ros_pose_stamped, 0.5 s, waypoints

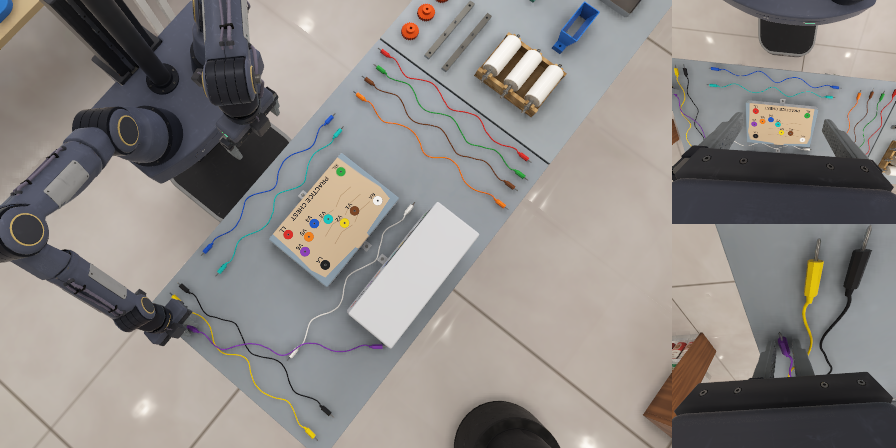R 457 -482 876, 35 0 -94, 0 100 0, 22. L 377 -5 1241, 0 0 -100, 0 100 0, 110. Base. Camera 717 -156 2131, -10 12 -99, 78 62 -1
right_pose: {position: {x: 0.4565, y: -0.4820, z: 0.8765}, orientation: {x: -0.001, y: 0.984, z: 0.000, w: 0.177}}
right_gripper: {position: 0.0219}
left_pose: {position: {x: 0.3773, y: -0.0050, z: 1.2405}, orientation: {x: 0.000, y: -1.000, z: -0.001, w: 0.001}}
left_gripper: {position: 0.1100}
base: {forward: 0.0000, left: 0.0000, turn_left: 0.000}

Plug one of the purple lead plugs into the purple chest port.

right_pose: {position: {x: 0.4586, y: -0.4818, z: 0.8983}, orientation: {x: -0.025, y: 0.997, z: 0.000, w: 0.074}}
left_pose: {position: {x: 0.3772, y: -0.0048, z: 1.2406}, orientation: {x: 0.000, y: -1.000, z: -0.001, w: 0.001}}
base: {forward: -0.0001, left: 0.0000, turn_left: 0.000}
